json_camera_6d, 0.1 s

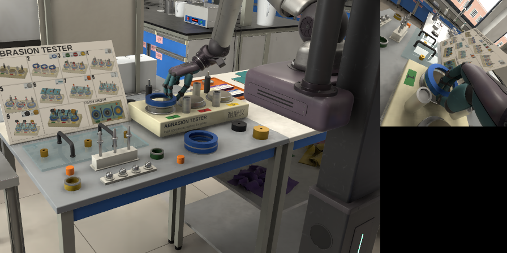R -56 -106 1482, -31 91 28, -88 -16 -45, 10, tips 16 34 124, 24 59 125, 7 59 125, -10 43 56, -22 42 51. Base. Camera 584, 6 -92 -39
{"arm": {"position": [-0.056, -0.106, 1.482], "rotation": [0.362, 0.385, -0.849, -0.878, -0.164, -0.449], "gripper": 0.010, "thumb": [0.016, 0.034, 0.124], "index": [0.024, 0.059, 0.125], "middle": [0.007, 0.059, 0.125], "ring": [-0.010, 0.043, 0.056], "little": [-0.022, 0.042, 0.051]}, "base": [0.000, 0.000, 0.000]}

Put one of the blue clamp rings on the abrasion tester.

{"arm": {"position": [-0.058, -0.100, 1.485], "rotation": [0.363, 0.388, -0.848, -0.874, -0.176, -0.454], "gripper": 0.000, "thumb": [0.017, 0.052, 0.118], "index": [0.022, 0.049, 0.122], "middle": [0.005, 0.050, 0.121], "ring": [-0.010, 0.043, 0.055], "little": [-0.021, 0.041, 0.052]}, "base": [0.000, 0.000, 0.000]}
